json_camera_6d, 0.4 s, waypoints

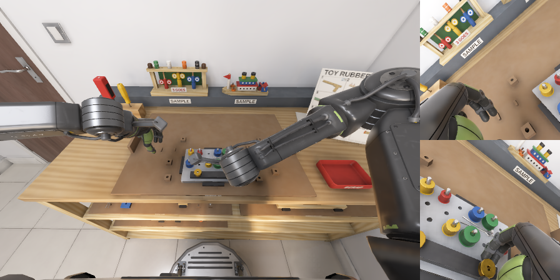R 67 114 501, 1 70 72, 21 -70 68, 20, tips 13 29 124, 24 63 125, 6 64 125, -10 43 56, -22 42 51. L -191 17 491, -1 69 72, -6 72 -69, 34, tips 16 -22 124, 24 -71 125, 6 -71 125, -10 -40 66, -21 -39 59. Base. Head 0 46. Camera 492, 0 -69 -72
{"right": {"position": [0.067, 0.114, 0.501], "rotation": [-0.979, -0.144, 0.147, 0.206, -0.703, 0.680], "gripper": 0.020, "thumb": [0.013, 0.029, 0.124], "index": [0.024, 0.063, 0.125], "middle": [0.006, 0.064, 0.125], "ring": [-0.010, 0.043, 0.056], "little": [-0.022, 0.042, 0.051]}, "left": {"position": [-0.191, 0.017, 0.491], "rotation": [0.998, 0.049, -0.033, -0.058, 0.717, -0.694], "gripper": 0.034, "thumb": [0.016, -0.022, 0.124], "index": [0.024, -0.071, 0.125], "middle": [0.006, -0.071, 0.125], "ring": [-0.010, -0.040, 0.066], "little": [-0.021, -0.039, 0.059]}, "base": [0.000, 0.000, 0.000], "head": [0.002, 0.802]}

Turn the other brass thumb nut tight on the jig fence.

{"right": {"position": [0.067, 0.114, 0.501], "rotation": [-0.588, -0.575, 0.568, 0.808, -0.432, 0.400], "gripper": 0.005, "thumb": [0.016, 0.043, 0.120], "index": [0.023, 0.058, 0.124], "middle": [0.006, 0.061, 0.123], "ring": [-0.011, 0.043, 0.056], "little": [-0.021, 0.041, 0.051]}, "left": {"position": [-0.192, 0.017, 0.491], "rotation": [0.998, 0.048, -0.034, -0.058, 0.717, -0.695], "gripper": 0.034, "thumb": [0.015, -0.022, 0.124], "index": [0.024, -0.072, 0.125], "middle": [0.006, -0.071, 0.125], "ring": [-0.010, -0.040, 0.066], "little": [-0.022, -0.039, 0.059]}, "base": [0.000, 0.000, 0.000], "head": [0.002, 0.802]}
